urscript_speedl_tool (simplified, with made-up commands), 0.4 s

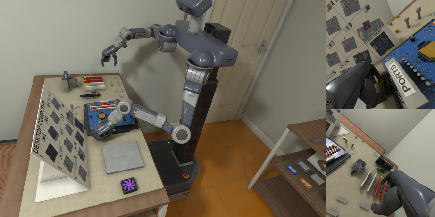R -292 616 1301, 0 100 0, -94 0 -34, 40, tips 15 9 124, 15 84 125, 6 44 74, -10 40 66, -21 39 59. L -215 786 763, 0 100 -1, 94 0 34, 7, tips 17 -31 106, 18 -62 108, 6 -43 74, -10 -40 66, -22 -39 59. Base. Camera 797, 8 58 81, 99 -14 0

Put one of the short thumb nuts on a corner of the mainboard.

right: speedl(in_tool([0.000, 0.000, 0.000, 0.00, 0.00, 0.00]), a=5)
right: rq_move(148)
right: set_thumb([0.000, 0.000, 0.000])
right: set_index([0.000, 0.000, 0.000])
right: set_middle([0.000, 0.000, 0.000])
right: set_ring([0.000, 0.000, 0.000])
right: set_little([0.000, 0.000, 0.000])
left: speedl(in_tool([0.000, 0.000, 0.000, 0.00, 0.00, 0.00]), a=5)
left: rq_move(246)
left: set_thumb([0.000, 0.000, -0.002])
left: set_index([-0.001, 0.002, -0.002])
left: set_middle([0.000, 0.000, 0.000])
left: set_ring([0.000, 0.000, 0.000])
left: set_little([0.000, 0.000, 0.000])
set_base([0.000, 0.000, 0.000])
